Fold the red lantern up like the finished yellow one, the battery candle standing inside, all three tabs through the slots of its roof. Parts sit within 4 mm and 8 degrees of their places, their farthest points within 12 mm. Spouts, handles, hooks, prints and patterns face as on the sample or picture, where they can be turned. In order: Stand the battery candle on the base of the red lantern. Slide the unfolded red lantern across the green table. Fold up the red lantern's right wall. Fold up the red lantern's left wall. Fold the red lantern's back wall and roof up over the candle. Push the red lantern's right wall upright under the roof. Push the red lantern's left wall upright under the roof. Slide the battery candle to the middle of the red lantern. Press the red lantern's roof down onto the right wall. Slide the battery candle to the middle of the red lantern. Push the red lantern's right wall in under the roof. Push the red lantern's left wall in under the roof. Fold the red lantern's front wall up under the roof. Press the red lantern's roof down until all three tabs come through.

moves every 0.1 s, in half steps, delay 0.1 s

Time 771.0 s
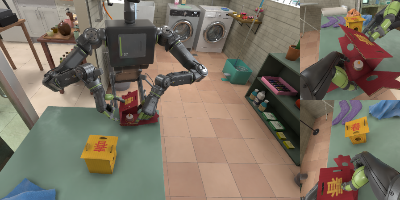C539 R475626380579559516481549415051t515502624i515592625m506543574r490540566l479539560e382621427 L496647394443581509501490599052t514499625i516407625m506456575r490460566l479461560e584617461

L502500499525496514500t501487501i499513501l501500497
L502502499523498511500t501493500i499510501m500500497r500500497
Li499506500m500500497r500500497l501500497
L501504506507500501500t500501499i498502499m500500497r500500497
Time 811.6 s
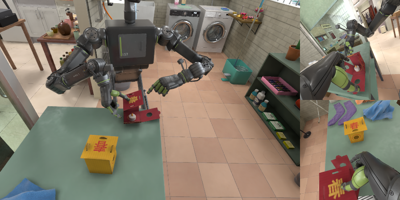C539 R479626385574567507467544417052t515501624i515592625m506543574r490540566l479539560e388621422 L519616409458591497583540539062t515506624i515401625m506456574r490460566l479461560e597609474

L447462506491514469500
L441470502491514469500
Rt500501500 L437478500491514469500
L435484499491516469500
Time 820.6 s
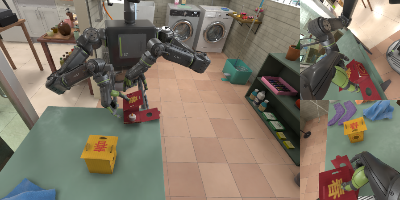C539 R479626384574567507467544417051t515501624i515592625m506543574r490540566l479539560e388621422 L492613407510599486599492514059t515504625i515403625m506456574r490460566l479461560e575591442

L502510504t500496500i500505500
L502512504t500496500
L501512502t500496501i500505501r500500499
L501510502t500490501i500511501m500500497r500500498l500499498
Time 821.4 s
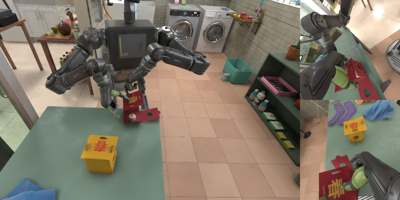C539 R479626384574567507467544417051t515501624i515592625m506543574r490540566l479539560e388621422 L492617407510599486599492514043t515493625i515415626m506456573r490460565l478461559e575594443

hold
Li500498500
Lt500499500i500502500
L500498504t500493501i500508501m500500499r500500499
L501498506t500495500i500505500m500500499r500500501
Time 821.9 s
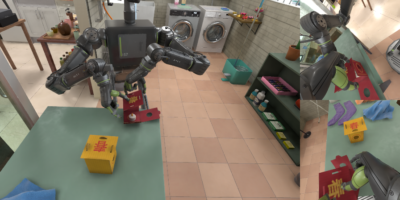C539 R479626384574567507467544417051t515501624i515592625m506543574r490540566l479539560e388621422 L492617407510599486599492514049t515497624i515410625m506456575r490460566l478461559e575594443

Lt501488500i501511500r500500499l501500499
Lt500500499i500499500m500500501r500500501l501500500
Lt500502500m500500501
hold
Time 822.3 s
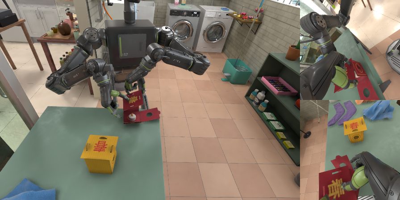C539 R479626384574567507467544417051t515501624i515592625m506543574r490540566l479539560e388621422 L492617407510599486599492514038t515490624i515417626m506456574r490460566l479461559e576594443

hold
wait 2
L501500502i500499500
Lt500491500i500508500m500500499r500500499l500500499
Lt500497500i500502500m500500499r500500499l500501500
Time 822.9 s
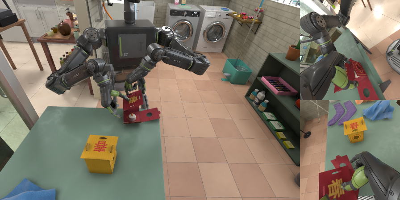C539 R479626384574567507467544417051t515501624i515592625m506543574r490540566l479539560e388621422 L492618407510599486599492514041t515492625i515415626m506456574r490460566l479461559e576594443

Lt501488499i501512499l500500499
Lt500502500i500498500m500500501r500500501l500500501
Lm500500501
Lt499504500
hold
Lt500501500
L499498503i500499500
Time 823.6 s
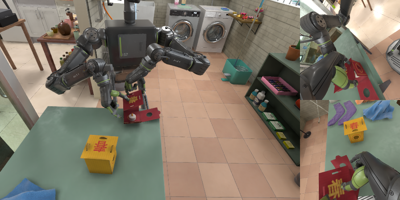C539 R479626384574567507467544417051t515501624i515592625m506543574r490540566l479539560e388621422 L492618407510599486599492514040t515491625i515416626m506456575r490460567l479461560e576594443

L499500503t501491499i501508499m500500499r500500499l500500499
Lt500497500i500502500l501500500
L501500502t501486499i501513499m500500498r500500498l500500499
Lt500491500i500508500m500500497r500500497l501500497
Lt500491499i500509499m500500497
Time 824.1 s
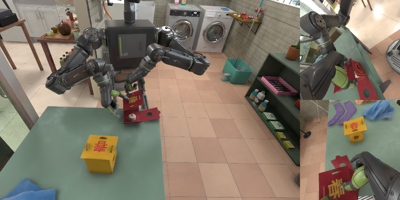C539 R479626385574567507468544417051t515501624i515592625m506543574r490540566l479539560e388621422 L492618407510599486599492514035t515487624i515418626m506456573r490460565l479461559e575594443

Lt499494500i500506500m500500497r500500497
Lt500496500i501504500m500500497r500500497l500500498
Lt500498500i501503500m500500497l500500498
Lt500498500i501502500r500499498l500499499
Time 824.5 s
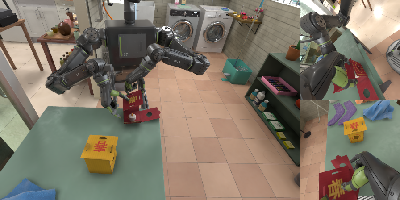C539 R479626384574567507468545417051t515501624i515592625m506543574r490540566l479539560e388621422 L492618407509599486599493514035t515487625i515418626m506456569r490460561l479461555e576595443

Rt499500500 Lt500499500i500502500m501500500r500499500
Lt500497500i500503500m500500502r500499501l500500501
Lt500491499i500509499
L498498501t500484498i501516498m500500499r500500499l500500499
Lt501480497i502519497m500500497r500500497l500499498
Lt500484498i502516498l501499498
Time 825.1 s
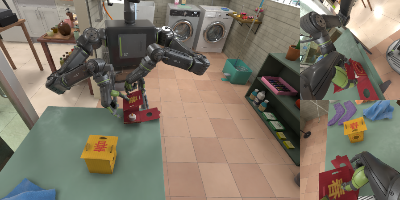C539 R479625384574567507468545417052t515501624i515592625m506543574r490540566l479539560e388621422 L492618407510599486599492514034t515486624i515419625m506456569r490459561l478460555e575594443

Lt500487499i502513499m500500497r500499497l501499498
Lt499491499i501509499m500500497l500499498
Rt501500500 L502500504t499494500i501507500r499499498
Lt499495500i500505500m500499499r499499499
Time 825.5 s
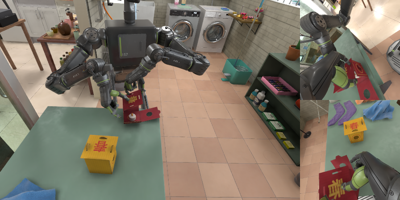C539 R479625384574567507468545417052t515501624i515592625m506543574r490540566l479539560e388621422 L492618407509599486599493514033t515486624i515419625m506456565r490458558l479459552e575595443

Lt499497500i500504500m500500501r500500501l500501501
Lm500500503r500501503l501501502
Lt500492499i501508500m500500503l501501503
Lt501482497i502517498l501500501
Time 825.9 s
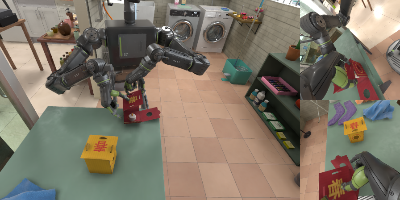C539 R479626385574567507468545417052t515501624i515592625m506543574r490540566l479539560e388621422 L492618407510599486599492514035t515487625i515419625m506456567r490459559l479460554e575594443

Lt501472495i503527495m500500499r500499499
Lt501470494i503530494m500500498r500499498l500499498
L503500501t500474494i503528494m500500497r500499497
Lt500479496i503525496l500500498
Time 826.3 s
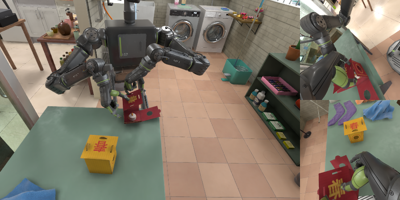C539 R479625384574567507468545417052t516500624i515592625m506543574r490540566l479539560e388621422 L491618407509599486599493514030t516482624i514419625m506456565r490458558l478459553e576595443

Lt499484497i503521497m500499498r500499498l500499498
Rt499502501 Lt498487498i502519497
Lt499489498i502516498
Lt498490499i501515499m500500499
Lt499490499i502514499
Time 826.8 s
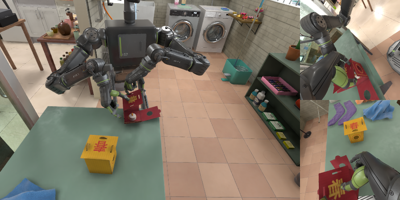C539 R479625384574567507468545417052t516501625i515592625m506543574r490540566l479539560e388621422 L492618407508599486599494514032t516484624i515419625m506455563r490457556l478458551e576595443

hold
Rt498502500 Lt499488499
Lt499483497i502520497
R501500502 Lt500472494i503531493m500500501l500501501
R501502502t498503499 L501500502502502495500t501466491i504536490l500501500
L501500502501502493500
R504504503 L503500501502500490500t501469492i505534491
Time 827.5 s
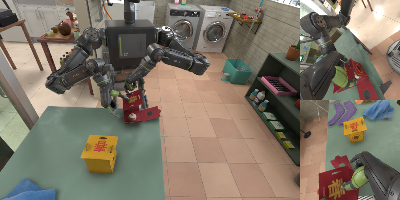C539 R479625384574567507468545417053t516500624i515592625m506543574r490540566l479539560e388621422 L491618407509599486599492513030t516483624i514420625m506455563r490457556l478459551e575594443

R504504503 L504500503503498487500t500472493i504533492m500500499
L504500503503500487500t500474494i504531493l501499500
Rt497504500 L504500503501500488500t499475495i503529494
L505500502501500488500t499477495i504528495
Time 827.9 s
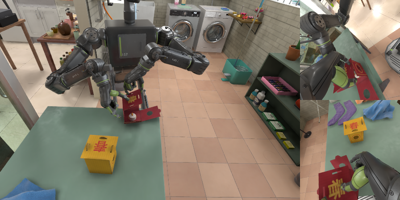C539 R478625384574566508468545417053t516500624i515592625m506543574r490540566l479539560e388621423 L491617407513598487598489514031t516483624i514419625m506455563r490457556l478458551e574593442

Lt499478495i504527495
Rt497505501 L503500501
Lt499477495
Lt499474494i503530494
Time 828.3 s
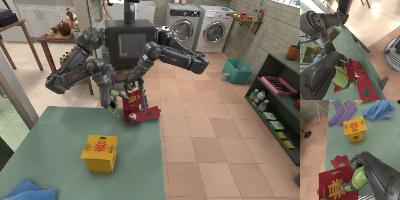C539 R479625384574566508468545417053t516500624i515592625m506543574r490540566l479539560e388621422 L491617407515598487598487514032t515484624i515418625m506455563r490457556l478458551e573592441

L504502503t499480496i502523496
R506502504t496506500 L506502504499500498500t500493499i501508499
R508500503 L510504502499500503500t500501500i501499500
R508498503 L510504502500500504500t500503500i501497500
R506496504 L508502503500500504500t500501500i500499500
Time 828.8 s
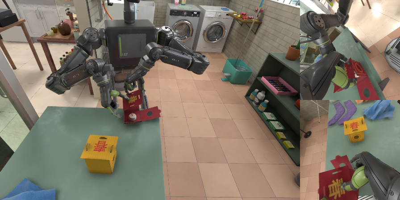C539 R479625385574567508468545417051t515502624i515592625m506543574r490540566l479539560e389621422 L492618407512598487599490514035t516486624i515416625m506455563r490457556l478458551e575594443

R506496504 L504500505500500504500t500502500i500498500
R505498502 L504498503499500503500t500509500i500494501m500501502r500501501l500501501
L504498503499500503500t499510500i500493501m500501506r500502504l500500503
Rt500501500 Lt500507500i500497500m500502507l500501504
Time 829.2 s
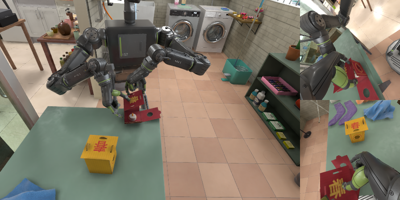C539 R480625385574567507468545417049t512504624i515592625m506543574r490540566l479539560e390621421 L493618407509599486599493514043t516491624i515412625m506456564r490458557l478458552e577595444

Rt501501501 L501498502t500502500i500502500m500501507r500503504l501503504
Rt501500501 Lt500502500i500499500m500500506r500501505l501502505
Rt501500500 Li500498500
R502498504t501500500 Lr500499503l500500503
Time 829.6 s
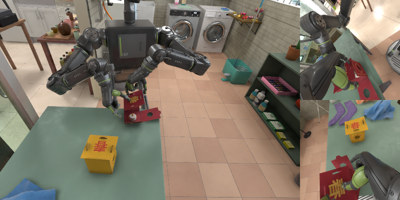C539 R480625385574567507468545417050t514503625i515592625m506543574r490540566l479539560e390621421 L493618407508599486599494514048t515497624i515410626m506457572r490460563l479461557e577595444

Rt501500500 Lm500500501r500500502
Rt501500500 Lt500503500i500497500
L502492504
Rt500499500 L502484504t500506500i500495500
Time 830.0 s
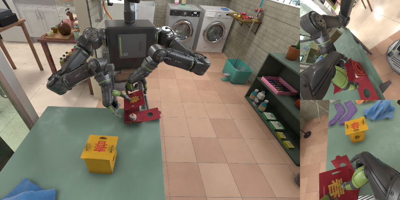C539 R480625385574567507468545417050t515502625i515592625m506543574r490540566l479539560e390622421 L493618407508599486599494514052t515499624i515407625m506457574r490460565l479461559e577595444

L504472503i500496500
L508466503
L506476504
hold
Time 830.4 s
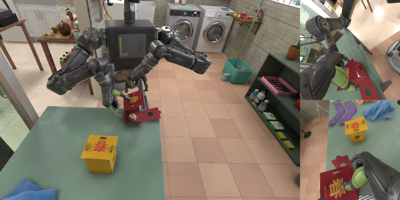C539 R480625385574567507467544417051t515501625i515592625m506543574r490540566l479539560e390622421 L494612407508599486599494514059t515504624i515402625m506457574r490460566l479461559e577592444

hold
hold
L506496504501496506500t500495500i500505500
R501498502 L514492506503490514500
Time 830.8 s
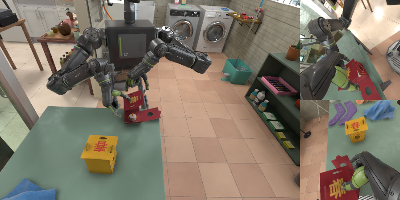C539 R480625385574567507467544417051t515501625i515592625m506543574r490540566l479539560e390622421 L494612408507599487599495515058t515503624i515404626m506457574r490460566l479461559e578593444

L526494503505484520500
L532496498507480523500t500491501i500508501m500500499
L536502491509478527500t500499500i500501500m500500501
L535508485507478528500t500501500i500499500
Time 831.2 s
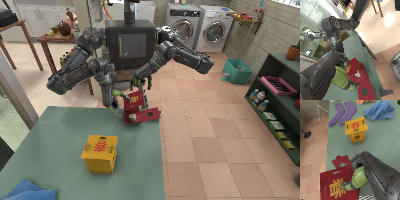C539 R481625385574567507467544417051t515501625i515592625m506543574r490540566l479539560e390622421 L500611407490599491595512529046t515495625i515411626m506457573r490460566l479461559e586598453

L535516481507478528500
L531520482509480527500
L522520487506484522500
L513518491503488516500
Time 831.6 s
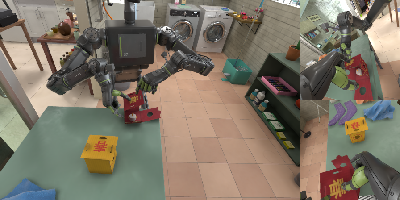C539 R481625385574567507467544417051t515501625i515592625m506543574r490540566l479539560e390622421 L506616403472596494586528543051t515498625i515408626m506457575r490460566l479461559e591607462

L505514497502492508500
L498510501
L496508502
L496510502
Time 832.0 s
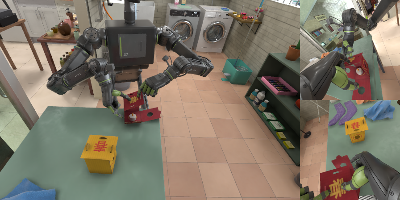C539 R481625385574567507467544417051t515501625i515592625m506543574r490540566l479539560e390622421 L506618402469595494583530547051t515499625i515408626m506457575r490460566l479461559e591609464

L496512502
L496512502
L496512502i500501500
hold
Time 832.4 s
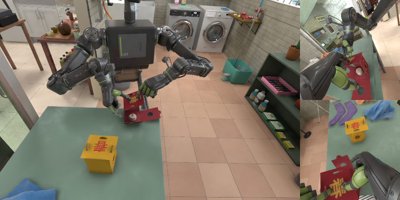C539 R481625385574567507467544416051t515501625i515592625m506543574r490540566l479539560e390622421 L506619402468594493583532546052t515499625i515406625m506457575r490460566l479461559e591610465

hold
Li500502500
hold
L496514502
L496518502
L495520503i501503501
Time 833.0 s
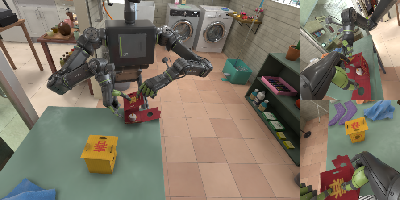C539 R481625385574567507467544416051t515501625i515592625m506543574r490540566l479539560e390622421 L506620402467594492582533546052t515499625i515407625m506457575r490460566l479461559e591611465

L495524503
hold
hold
Li501505502
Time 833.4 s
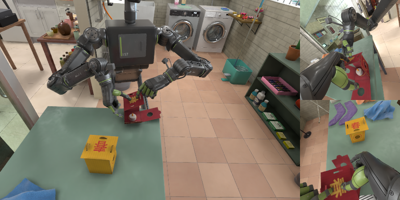C539 R481625385574567507467544416051t515501625i515592625m506543574r490540566l479539560e390622421 L506620402466594491582534546052t515499625i515406624m506457575r490460566l479461559e591611466

hold
L496520502
L496514502i501506502
L498508501
L500502500
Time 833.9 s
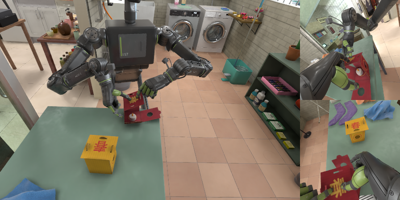C539 R481625385574567507467544416051t515501625i515592625m506543574r490540566l479539560e390622421 L506620402466594492582534546052t515499625i515407626m506457575r490460566l479461559e591611465

L501498502
L501498502i500505500
hold
L500502504
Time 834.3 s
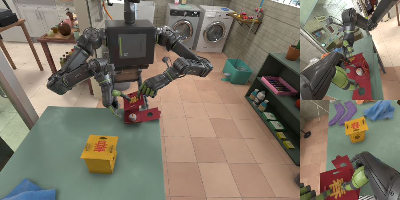C539 R480625385574567507467544417051t515501625i515592625m506543574r490540566l479539560e390622421 L506619402468594493583532546050t515499625i516409626m506457575r490460566l479461559e591610464

hold
Li500503500
L502494504
L504486505500498500500i500502500e504486498
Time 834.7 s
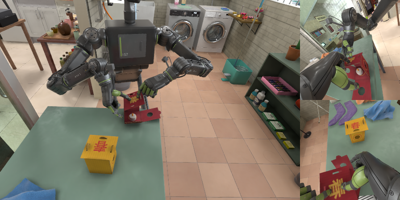C539 R481625385574567507467544417051t515501625i515592625m506543574r490540566l479539560e390622421 L506619402468595493583531547050t515499625i515410626m506457575r490460566l479461559e591609464

L519480511495490507500
L537478517488480512500i500498500
L554488525486474516500i500497500
L559496525486476516500
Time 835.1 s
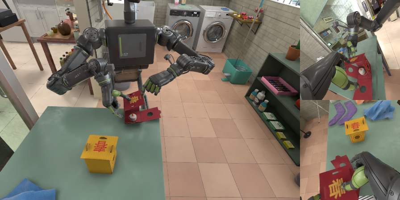C539 R481625385574567507467544417051t515501625i515592625m506543574r490540566l479539560e390621421 L513615405462591482573541554050t515499625i515410626m506457575r490460566l479461559e598609476

L537498517489486510500
hold
hold
L497500499
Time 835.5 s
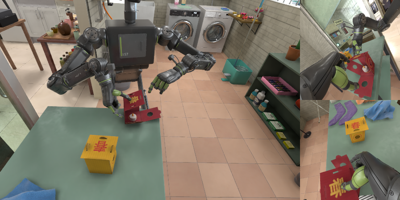C539 R481625385574567507467544417051t515501625i515592625m506543574r490540566l479539560e390621421 L518615406460588475568547557051t515499625i515408626m506457575r490460566l479461559e601609484

hold
hold
hold
L499500503500498500500
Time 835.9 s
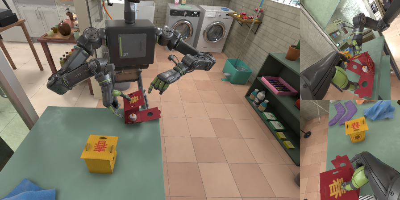C539 R481625385574567507467544416051t515501625i515592625m506543574r490540566l479539560e390621421 L518615406460588475568547556051t515499625i515408626m506457575r490460566l479461559e601609484

hold
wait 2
Lt500501500i500497499
Lt500510499i501487496m499495512r499500506l500500502
Lt498523494i503478492m498475533r498490529l500500517
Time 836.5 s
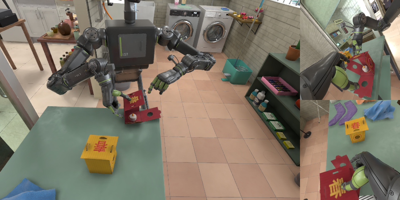C539 R481625385574567507467544417051t515501625i515592625m506543574r490540566l479539560e390621421 L518615406460588475567547557055t515501625i515405625m506456577r490460567l479461560e601609484

Lt498531487i505470486m497435538r496456548l497481540
Lt500528483i505474484m499421521r497417534l492439539
Lt499516488i503483489m500441503r499425514l488417509
Lt501507493m500473493r501453494l492436489
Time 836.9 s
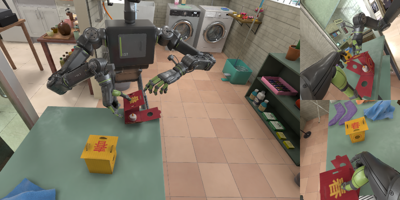C539 R481625385574567507467544417051t515501625i515592625m506543574r490540566l479539560e390621421 L518615406460588475567547557096t514534609i521373608m504381613r487389614l471408605e601609484

Lt501502497m500489495r501481491l499471483
Lr500490494l502491491
L499500503497498504500t501493506i500513510m500509509r500509508l504509508
L497504504493492508500t500488509m500511509r500511509l502510509
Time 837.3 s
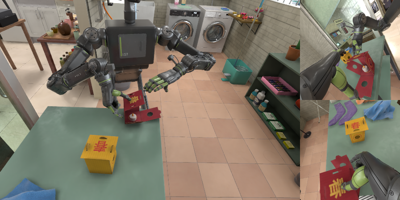C539 R481625385574567507467544417051t515501625i515592625m506543574r490540566l479539560e390621421 L518615406459588474567548557096t515535608i521372609m504372610r487372607l470379588e602610485

L497508504488486512500t500489509i500513510m500512510r500513509l502510510
L496512506485482519500t500491506i500512508m500512508r500513508l500511508
L495516507479480521500i500512507m500512507r500511507l500511507
L493518508477480522500t500496502i500513506m500513505r500511505l500510506
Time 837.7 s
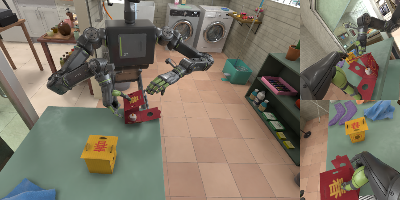C539 R481625385574567507467544416051t515501625i515592625m506543574r490540566l479539560e390621421 L517618406453578459552562558096t515522617i521389622m504389623r487390620l472395601e602614494

L490518507477480522500t500496502i500507503m500511502r500505502l500502502
L490518507475482521500t500494504m500504501r500505500
L489518505472484520500t500492505i500504501m500503501r500504500
L491518504472484520500t500491504m500502500r500504500l501500500
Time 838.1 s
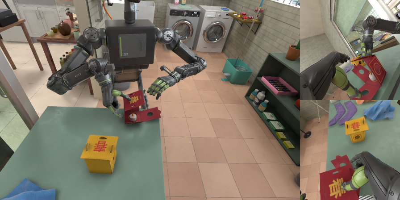C539 R481625385574567507467544417051t515501625i515592625m506543574r490540566l479539560e390621421 L515622407448560439533580550096t515516621i521397625m504398625r488397621l471397603e594629506

L491520504472486520500t500494501i500505501m500503500l501503501
L488522503469490519500t500484503i500510502m500506500
L485522501467492519500t500496501i500499500m500499500l500502501
L482522500469496518500i500497499m500499500l500502501
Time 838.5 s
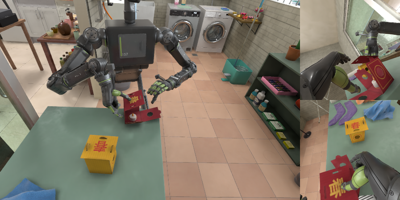C539 R481625385574567507467544416051t515501625i515592625m506543574r490540566l479539560e390621421 L512626407446535424516593532084t515503625i521405627m504402625r488399622l472400604e583640514

L481522498469500518500
L479522494466502517500
L479520494469506513500
L482514495478508509500
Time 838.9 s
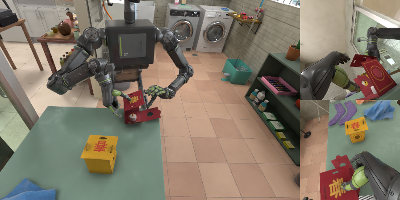C539 R481625385574567507467544417051t515501625i515592625m506543574r490540566l479539560e390621421 L508630406442509419505600508092t515507624i521400625m504400625r488399622l472402605e578644508

L489508496486506507500
hold
hold
hold
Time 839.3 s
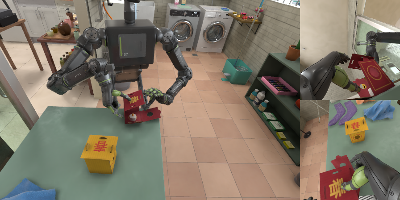C539 R481625385574567507467544417051t515501625i515592625m506543574r490540566l479539560e390621421 L506631405439502421502600501092t515507624i521400625m504400625r488399622l472402605e577645504

hold
hold
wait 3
R498496501 L496504497498498501500
R496492500 L489510492
